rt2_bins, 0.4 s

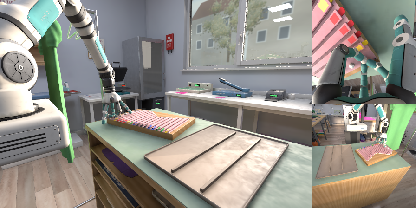R 474 337 40, 7 -5 -100, -26 96 -7, 13, tips 0 -15 132, 99 -32 140, 9 12 132, -8 11 132, -99 -32 140. Base. Camera 108 -492 299, 62 75 -21, 77 -64 -2

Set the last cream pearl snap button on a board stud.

0 128 127 124 128 128 128 240 128 127 129 132 127 125 128 128 128 128 128 128 125 127 126 128 128 128
